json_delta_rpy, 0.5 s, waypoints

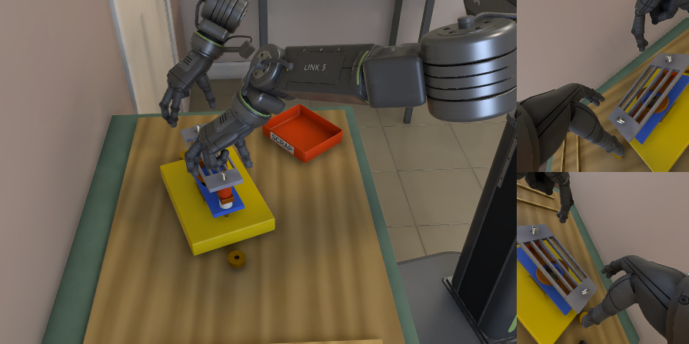R 634 -136 178, 0 0 -100, 93 36 0, 77, tips 13 -6 105, 20 85 105, 5 84 105, -8 34 56, -18 33 50. L 611 35 178, 0 0 -100, -99 11 0, 78, tips 13 6 105, 20 -84 105, 6 -84 105, -8 -34 56, -18 -33 50. Base. Camera 699 706 757, -16 -73 -66, -97 24 -3

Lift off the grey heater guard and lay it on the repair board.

{"right": {"position": {"x": -3.0, "y": 9.7, "z": 0.5}, "rotation": {"roll": 0.1, "pitch": 0.1, "yaw": 0.9}, "grip": 0.95, "thumb": {"thumb_x": 0.1, "thumb_y": 0.1, "thumb_z": 0.0}, "index": {"index_x": 0.0, "index_y": -0.1, "index_z": 0.0}, "middle": {"middle_x": -0.1, "middle_y": -0.1, "middle_z": -0.1}, "little": {"little_x": 0.2, "little_y": 0.0, "little_z": -0.5}}, "left": {"position": {"x": 0.0, "y": -10.7, "z": -0.3}, "rotation": {"roll": -0.1, "pitch": -0.1, "yaw": 0.2}, "grip": 0.97, "thumb": {"thumb_x": 0.1, "thumb_y": 0.2, "thumb_z": 0.0}, "index": {"index_x": -0.1, "index_y": 0.3, "index_z": 0.0}, "middle": {"middle_x": -0.1, "middle_y": 0.5, "middle_z": -0.1}, "ring": {"ring_x": 0.0, "ring_y": 0.0, "ring_z": -0.9}, "little": {"little_x": 0.2, "little_y": 0.1, "little_z": 0.0}}, "base": {"forward": -0.2, "left": 0.1, "turn_left": 0.0}}
